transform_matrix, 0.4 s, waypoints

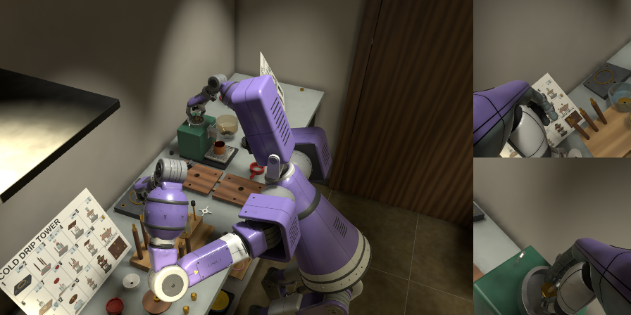R 655 -460 197, 0 0 -100, 97 25 0, 18, tips 14 30 124, 23 63 125, 7 62 126, -10 43 56. L 418 250 384, 0 0 -100, -99 15 0, 43, tips 15 -18 124, 24 -75 126, 6 -76 125, -10 -40 66. Base. Camera -170 977 1313, 30 -71 -64, -92 -40 1
right matrix: -0.255 0.967 -0.004 0.655 0.967 0.255 0.001 -0.460 0.002 -0.004 -1.000 0.197; gripper: 0.018; thumb: 0.014 0.030 0.124; index: 0.023 0.063 0.125; middle: 0.007 0.062 0.126; ring: -0.010 0.043 0.056
left matrix: -0.149 -0.989 0.003 0.418 -0.989 0.149 -0.003 0.250 0.002 -0.004 -1.000 0.384; gripper: 0.043; thumb: 0.015 -0.018 0.124; index: 0.024 -0.075 0.126; middle: 0.006 -0.076 0.125; ring: -0.010 -0.040 0.066
base: 0.000 0.000 0.000

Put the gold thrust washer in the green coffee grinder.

right matrix: -0.254 0.967 -0.004 0.655 0.967 0.255 0.001 -0.460 0.002 -0.003 -1.000 0.184; gripper: 0.017; thumb: 0.015 0.028 0.124; index: 0.023 0.064 0.125; middle: 0.007 0.062 0.125
left gripper: 0.042; thumb: 0.015 -0.019 0.124
